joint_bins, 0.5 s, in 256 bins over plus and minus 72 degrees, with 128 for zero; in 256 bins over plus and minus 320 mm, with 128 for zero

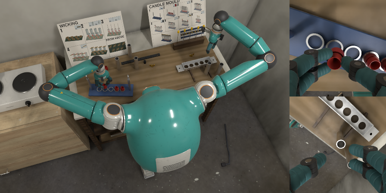R joints 129 110 -97 117 114 -100 80, 332 -403 1124, 1 0 -100, 69 -72 1, 31, tips 0 -25 145, 12 23 147, -12 23 147. L joints 92 82 -80 126 -85 78 -28, 376 251 949, 1 0 -100, -3 -100 0, 11, tips 0 12 145, 12 -15 146, -12 -16 147. Torso joints 470. Base. Camera -428 188 2193, 46 -11 -88, -27 -96 -2

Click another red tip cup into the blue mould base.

128 128 128 128 128 128 128 63 128 128 128 128 128 128 128 128 128 127 132 128 131 128 127 126 0 128 128 128 128 128 128 128 128 128 128 128 128 128
